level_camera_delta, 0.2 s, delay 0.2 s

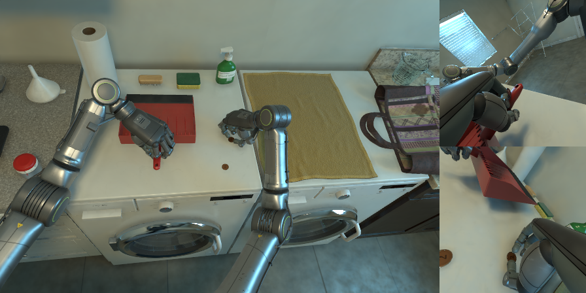R 146 866 622, 0 100 0, -76 0 65, 9, tips 20 35 128, 21 72 129, 8 52 88, -12 48 78, -25 46 71. L -106 795 483, 22 97 -11, -87 25 44, 0, tips 19 -52 145, 23 -50 74, 5 -63 141, -15 -73 145, -33 -76 131. Camera 1773, 10 82 56, 99 -12 0

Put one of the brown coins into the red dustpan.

R500490500500500500491t501504498i501496498m500500493r500500494l501501495 L500499501501500500500t497495498i500500501m501507494r500500500l500500500
